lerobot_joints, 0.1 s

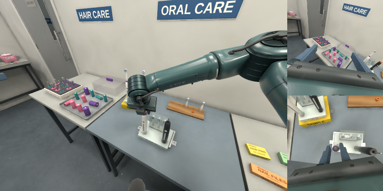R joints 113 13 -112 104 -99 77 106, 479 -28 182, 45 -13 -89, -25 -97 1, 28. L joints 6 49 48 133 -125 79 15, 413 464 392, 97 11 -19, 12 -99 4, 110. Torso joints 375. Base. Head -3 34. Camera 118 -5 521, 82 -4 -57, -5 -100 0
{"right_j1.pos": 112.9, "right_j2.pos": 13.3, "right_j3.pos": -111.5, "right_j4.pos": 104.3, "right_j5.pos": -99.1, "right_j6.pos": 76.6, "right_j7.pos": 106.0, "right_grip.pos": 25, "left_j1.pos": 6.2, "left_j2.pos": 49.1, "left_j3.pos": 48.0, "left_j4.pos": 133.5, "left_j5.pos": -125.0, "left_j6.pos": 79.2, "left_j7.pos": 14.9, "left_grip.pos": 100, "t1.pos": 375.2, "forward.pos": 0.0, "left.pos": 0.0, "turn_left.pos": 0.0, "pan.pos": -3.0, "tilt.pos": 34.4}

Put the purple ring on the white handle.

{"right_j1.pos": 112.9, "right_j2.pos": 13.3, "right_j3.pos": -111.5, "right_j4.pos": 104.3, "right_j5.pos": -99.1, "right_j6.pos": 76.6, "right_j7.pos": 106.0, "right_grip.pos": 33, "left_j1.pos": 6.2, "left_j2.pos": 49.1, "left_j3.pos": 48.0, "left_j4.pos": 133.5, "left_j5.pos": -125.0, "left_j6.pos": 79.2, "left_j7.pos": 14.9, "left_grip.pos": 100, "t1.pos": 375.2, "forward.pos": 0.1, "left.pos": -0.1, "turn_left.pos": 0.0, "pan.pos": -3.0, "tilt.pos": 34.4}
